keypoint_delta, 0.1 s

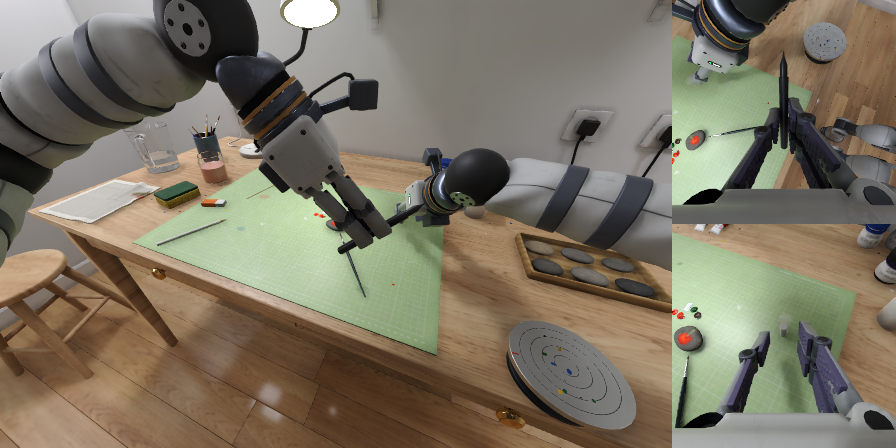R 162 281 431, -3 68 73, 100 0 5, 36. L 39 174 233, 58 81 1, 4 -1 -100, 10. Camera 343, 0 59 81, 100 0 0

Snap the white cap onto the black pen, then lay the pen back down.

R499517517510500501490500500 L500500500499500510500500491
